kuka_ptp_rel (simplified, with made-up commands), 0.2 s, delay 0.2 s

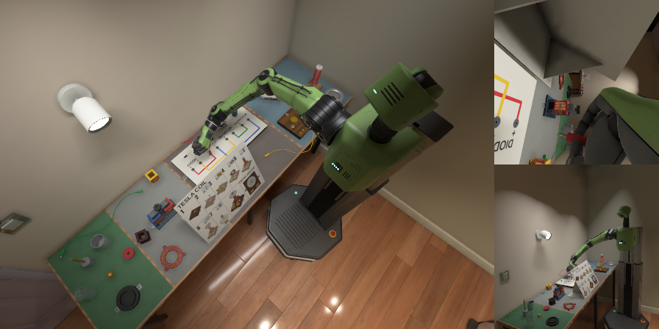R joints -29 66 71 36 -2, 425 -555 149, 77 -32 -56, 47 87 15, 0, tips 18 36 106, 19 55 107, 7 45 63, -10 43 56. Torso joints 761. Base. Camera 591 79 1238, -27 -34 -90, -79 61 1

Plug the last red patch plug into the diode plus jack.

PTP_REL {A1 -0.11, A2 0.04, A3 -0.05, A4 0.18, A5 0.00}
SET_base({forward 3.3, left 0.1, turn_left 2.26})
